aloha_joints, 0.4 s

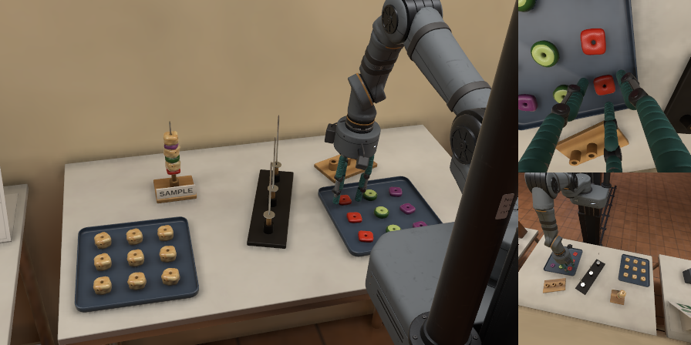R joints 13 -20 63 96 1 21 -35, 612 21 33, 5 4 -100, -51 86 1, 51. Torso joints 904. Base. Camera -481 524 939, 79 -20 -58, -23 -97 2
[0.225, -0.341, 1.092, 1.682, 0.012, 0.368, -0.616, 0.40, 0.904, 0.000, 0.000, 0.000]

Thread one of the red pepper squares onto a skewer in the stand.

[0.220, -0.335, 1.132, 1.655, 0.018, 0.352, -0.605, 0.22, 0.904, 0.000, 0.000, 0.000]
